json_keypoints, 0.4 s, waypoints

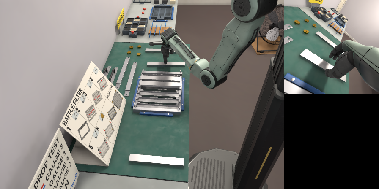R 466 -405 53, 1 0 -100, 16 -99 0, 50, tips 20 23 149, 30 89 150, 8 93 150, -13 48 79. Base. Camera 194 909 976, 24 -70 -67, -96 -27 -6
{"arm": {"points": [465.3, -405.3, 173.2, 460.6, -370.5, 53.2, 471.8, -439.3, 53.1], "thumb": [19.8, 22.6, 148.6], "index": [30.3, 89.5, 150.1], "middle": [8.0, 93.4, 149.8], "ring": [-13.4, 48.3, 79.4]}, "base": [0.0, 0.0, 0.000]}

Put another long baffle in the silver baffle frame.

{"arm": {"points": [467.2, -405.0, 170.5, 462.0, -373.0, 50.6, 472.3, -436.5, 50.4], "thumb": [19.8, 22.9, 148.7], "index": [30.3, 85.8, 150.1], "middle": [8.0, 88.4, 149.8], "ring": [-13.4, 48.9, 79.2]}, "base": [0.1, 0.0, 0.000]}
